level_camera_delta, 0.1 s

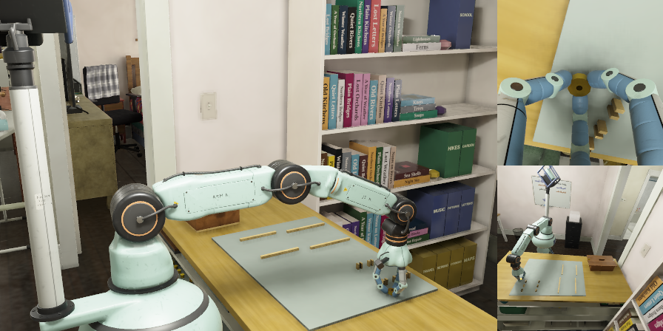R 411 760 1325, 0 100 0, -29 0 96, 19, tips 0 -18 146, 15 8 146, -15 8 146. Base. Camera 1586, 0 28 96, 100 1 0

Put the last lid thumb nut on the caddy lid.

R481479516500491500485t500507497i490494495m510494495
